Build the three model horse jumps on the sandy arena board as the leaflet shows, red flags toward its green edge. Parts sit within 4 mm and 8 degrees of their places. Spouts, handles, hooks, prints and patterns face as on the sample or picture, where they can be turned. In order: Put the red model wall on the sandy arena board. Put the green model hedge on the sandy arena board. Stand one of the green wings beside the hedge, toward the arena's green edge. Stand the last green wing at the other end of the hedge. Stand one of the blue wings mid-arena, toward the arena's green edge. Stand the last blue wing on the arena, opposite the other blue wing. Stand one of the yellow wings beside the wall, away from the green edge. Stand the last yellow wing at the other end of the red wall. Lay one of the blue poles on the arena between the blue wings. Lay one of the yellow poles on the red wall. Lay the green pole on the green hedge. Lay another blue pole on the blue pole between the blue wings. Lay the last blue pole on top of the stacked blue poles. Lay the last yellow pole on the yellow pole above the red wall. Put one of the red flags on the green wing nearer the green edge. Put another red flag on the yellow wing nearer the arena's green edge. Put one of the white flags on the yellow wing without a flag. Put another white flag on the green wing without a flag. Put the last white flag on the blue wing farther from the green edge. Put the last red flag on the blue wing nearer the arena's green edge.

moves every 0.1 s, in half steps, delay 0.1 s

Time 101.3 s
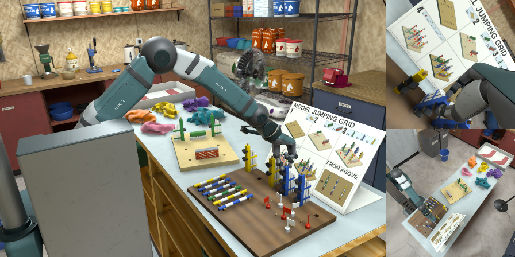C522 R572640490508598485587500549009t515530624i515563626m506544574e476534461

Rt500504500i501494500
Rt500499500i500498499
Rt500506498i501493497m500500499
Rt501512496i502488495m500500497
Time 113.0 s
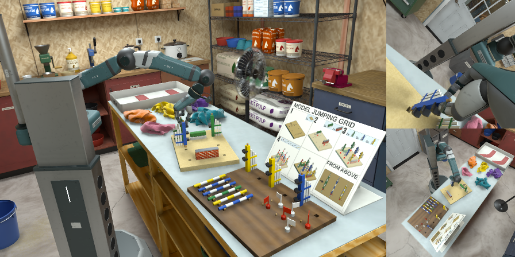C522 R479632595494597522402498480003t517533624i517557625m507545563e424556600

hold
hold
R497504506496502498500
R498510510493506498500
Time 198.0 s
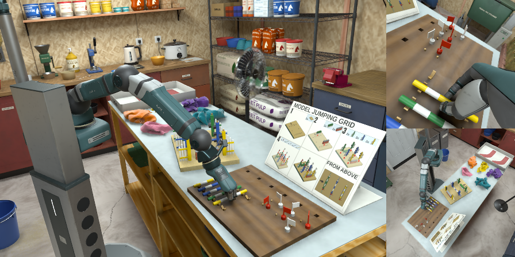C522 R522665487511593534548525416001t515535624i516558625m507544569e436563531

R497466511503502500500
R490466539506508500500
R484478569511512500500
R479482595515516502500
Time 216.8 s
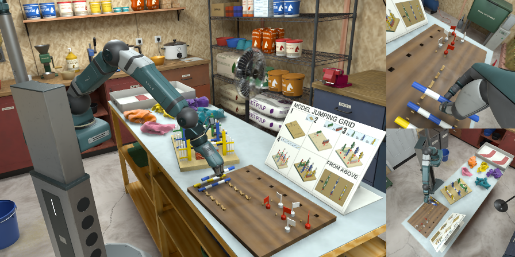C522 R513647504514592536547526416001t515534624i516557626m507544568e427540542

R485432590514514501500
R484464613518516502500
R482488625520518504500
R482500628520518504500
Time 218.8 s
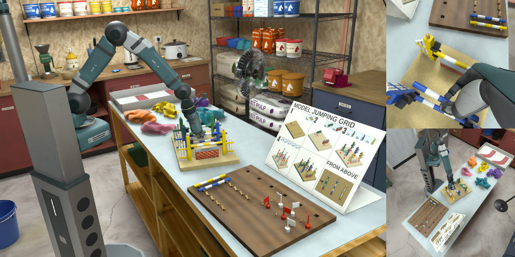C522 R500648591522576561509561421001t515535624i516557626m507544567e422527578

R496502528501496499500
R494504532501496499500
R495508527500496500500
R498512515500496500500
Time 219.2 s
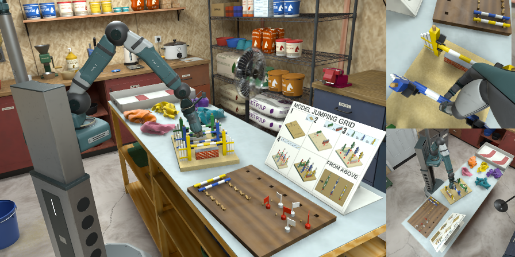C522 R499648596521576562511561422001t515535624i516557626m507544567e422527579

R500516508
R500512503
hold
hold
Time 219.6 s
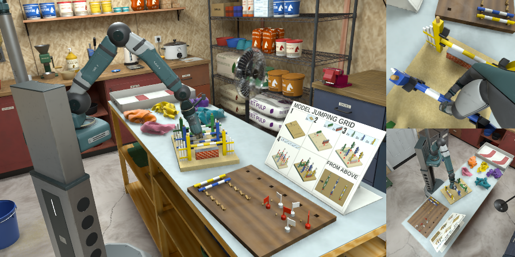C522 R499651598520576563513561422001t515535624i516557626m507544567e423528581

Rt501504499i501496499
Rt500501500i500499500
Rt500499500i500501500
Rt500497500i499503500
Rt500495500i499505500
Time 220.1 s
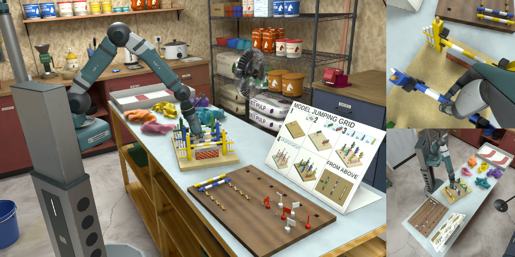C522 R499651598520576563513561422002t515534625i516558626m507544567e423528581

Rt500493500i499508500m500500502
Rt500496500m500500505
Ri500503500
Rm500499503
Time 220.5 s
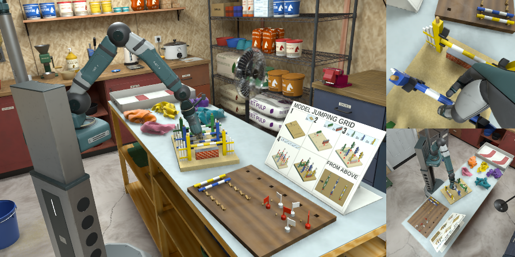C522 R499651598520576563513561422011t515528625i515565626m507543570e423528581

Rm499500502
R500496497t500501500i500499499
R502480487500502500500m500501502
R504460475500504500500
R504440463499504499500m500500501
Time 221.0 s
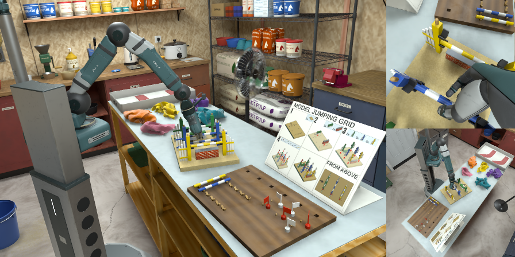C522 R499649597520576562512561422011t515528625i515565625m506543573e423527580

R506432451497500497500
R510450423495494494500
R511476394491488490500
R513494379488486490500
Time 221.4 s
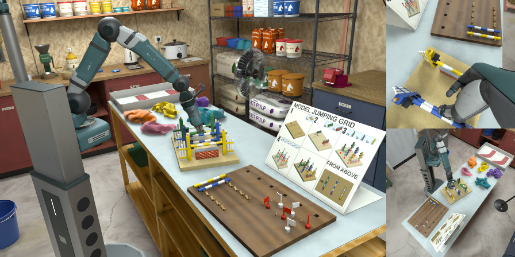C522 R501637586522576561514559421010t515529625i515565625m506543574e416522575

R514498376486486491500
R514498376485486492500
R514500373485486492500
R514500373482486492500
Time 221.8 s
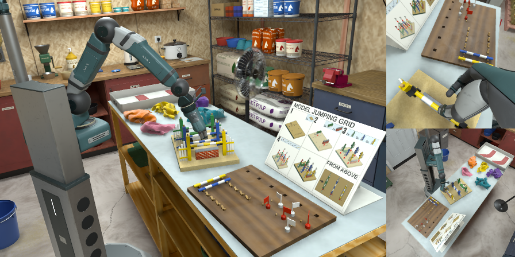C522 R503636564521580556525551418010t515529625i515565625m506543574e416523566

R514498373482484492500
R512498375480484494500
R514502376480484496500
R513516379480484496500
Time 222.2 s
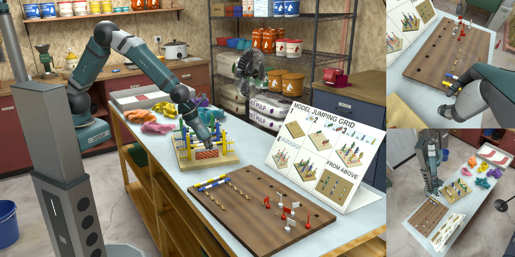C522 R507636535519586547538538415010t515529625i515565625m506543574e418526556

R512534389482486498500
R506564418487490498500
R503586451492494500500
R502584476496498498500
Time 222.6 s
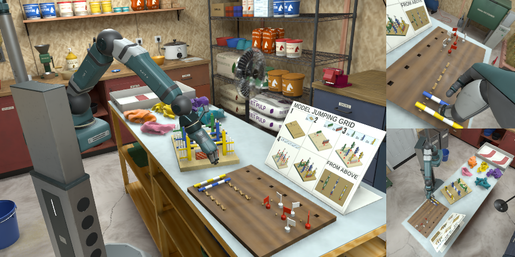C522 R509644513516591538547527416010t515529625i515565625m506543574e423533546

R499564487
R497534494
hold
hold
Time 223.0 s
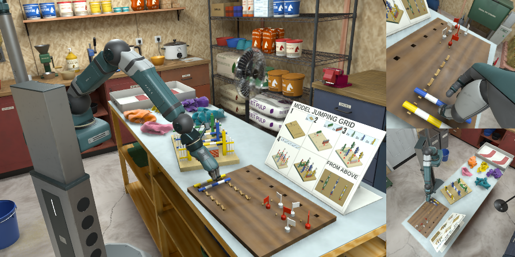C522 R509657509516592536548525416010t515529625i515565625m506543574e428541542

R500500500
R500504500
R499516501
R499530501
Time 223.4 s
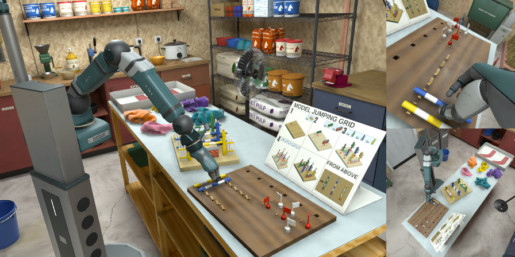C522 R509658509516592536547525416010t515529625i515565625m506543574e429541542

R500538503
R500536500
R500520500
hold
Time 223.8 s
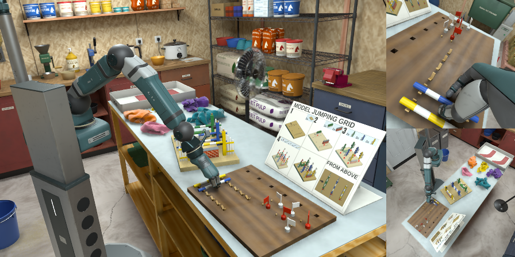C522 R509665509516592536548525416010t515529625i515565625m506543574e431545541

R499502501
Rt500505500i500497501
hold
Rt500505500i500496500
Rt500505500i501493500
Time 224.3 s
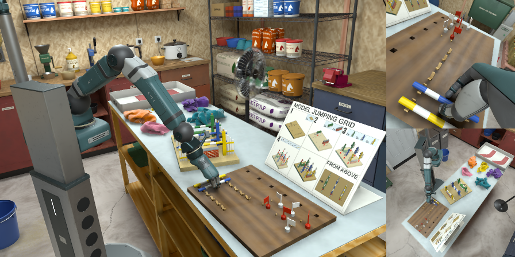C522 R509665509516592536548525416006t515532625i515563626m506543574e431546540

R500502503500498500500t500505500i501493500
Rt500500499i501494500
R500502500500500500500t500502499i500497499
Rt500506498i501493497m500500498
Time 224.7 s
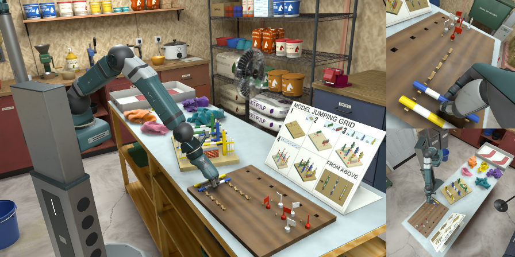C522 R509665509516592536548525416001t515535625i516558627m506543574e431546541

Rm500500497
Ri500495498m500500497
Rm500500497
Ri501495499m500500497
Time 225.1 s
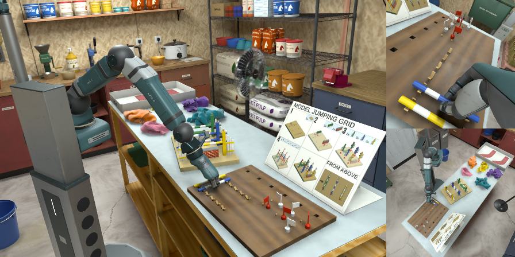C522 R509666509516592536548525416000t515535624i516557626m506544572e431546540

hold
R500496500m500500497
R501480501
R501456501
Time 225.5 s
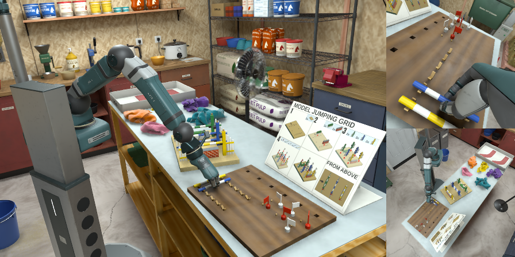C522 R509665509516592536548525416000t515535624i516558626m506544569e431546541

R500434506
R498414510
R498394513
R498382518501500501500
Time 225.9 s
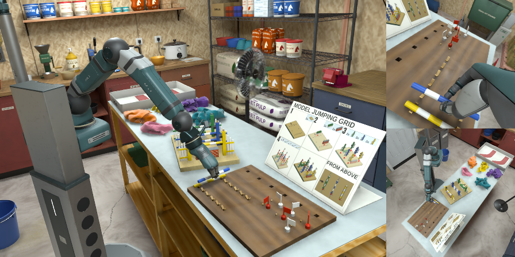C522 R509653510516592536548525416000t515535624i516557626m506544568e426538543

R497382535506502500500
R493396558510506502500
R489430589515510502500
R487464613518514502500
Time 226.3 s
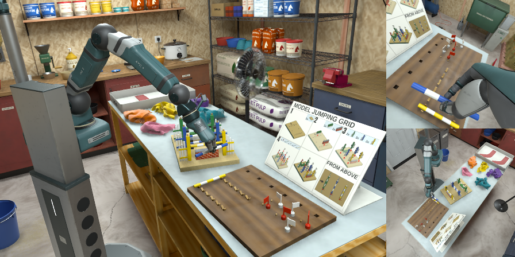C522 R508629517517590539546528416000t515535624i516557626m506544567e416526551

R486490627520516504500
R486500630521516505500
R488502631520516506500
R486502630518514508500
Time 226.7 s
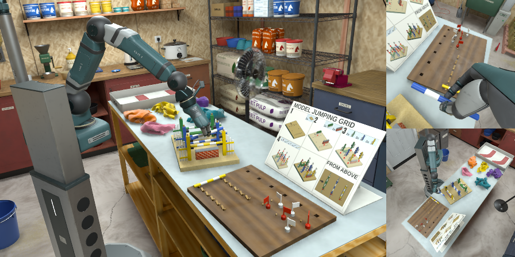C522 R505624542520585549536540416000t515535624i516557626m506544567e411520561

R486502632518514508500
R486500632515512508500t502505499
R486502632514512509500
R486504632514512509500
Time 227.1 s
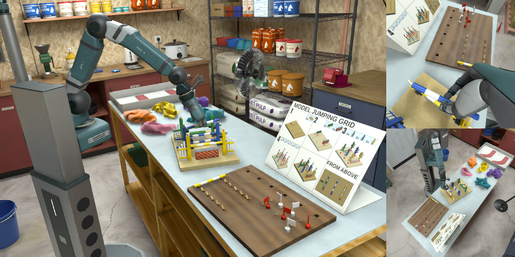C522 R502624569521579557525552419000t515535624i516557626m506544567e408518569

R486516624512510510500
R489530609508508509500
R494544571505506506500
R497550535503502503500
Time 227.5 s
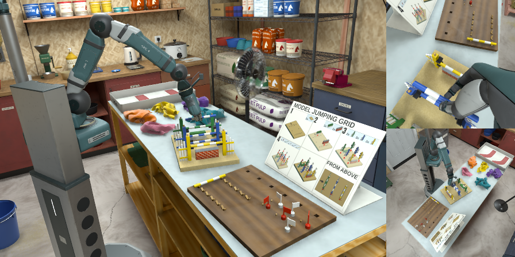C522 R499626591521576562516560421000t516535625i516557626m506544567e410518577

R500534511
R500514503
hold
hold
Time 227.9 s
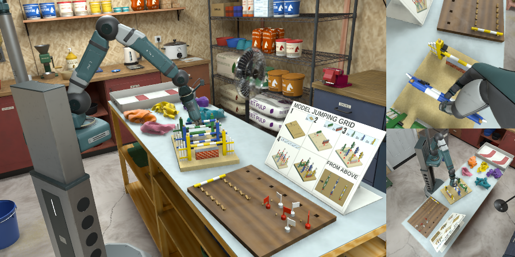C522 R499634598520575563514561422000t516535625i516557626m506544567e414521579

R499512499
R499524499
R499530499
R500526500500502497500
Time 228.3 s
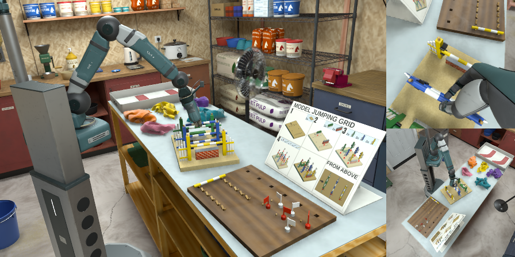C522 R498637598520575563514561422000t516535625i516557626m506544567e415522580

R499522499
R499518499500500500500
R500512500
hold
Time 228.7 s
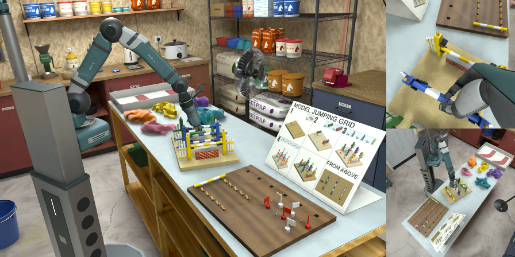C522 R498641598521575563514561422000t516535625i516557626m506544567e417523580

R500500500
hold
Rt500504499i500496499
Rt500501500i500499500
Rt500499500i500501500
Rt500497500i500503500
Rt500495500i499505500
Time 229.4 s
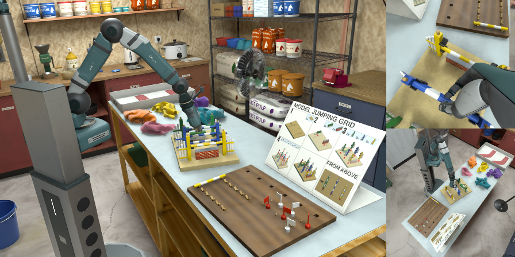C522 R499642598521575563514561422002t516534625i516558626m506544567e418524580

Rt500492499i499509499m500500502
Rt500496499i499506499m500501503
Rt500498500m500501504
R500498497t500501500i499500500m500500502
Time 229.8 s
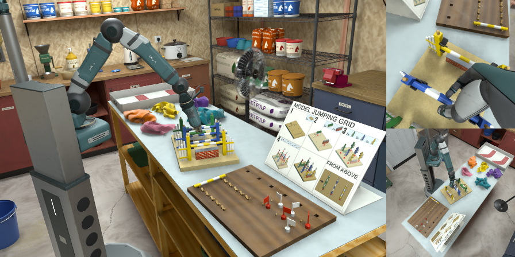C522 R499642598521575563514561422012t515528624i515565625m506544569e418524580

R502484482500502500500i500499500m500500502
R504474463499504499500m500500502
R507488437496498496500m500500502
R506510413493492493500m500500502
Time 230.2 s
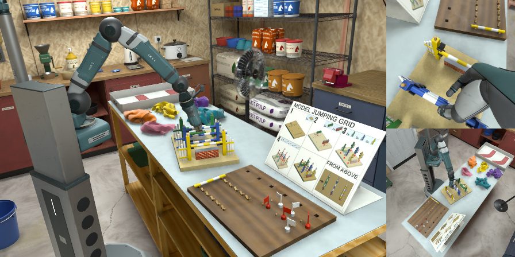C522 R499640596522575562513561422011t516528624i515565625m506544571e416522578

R507524396489490491500
R509528386488488490500
R509528380485486489500
R509530377483486491500
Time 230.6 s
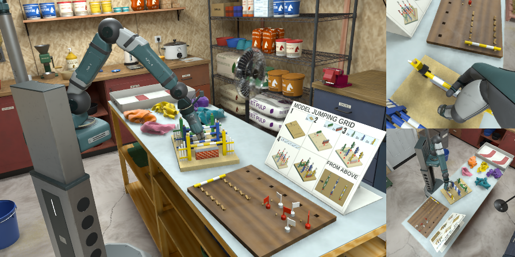C522 R501643574523578559522554419011t516529624i515565625m506544574e418524570

R508530379483486491500
R508528379482486492500
R508528376480486494500
R508528379480486494500
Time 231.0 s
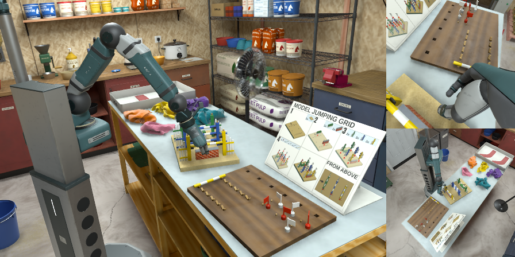C522 R503650549522583551534543416011t516529624i515565625m506544574e422528560

R506528386480486496500
R506524394480486496500
R504520412485488498500
R503514435487492498500
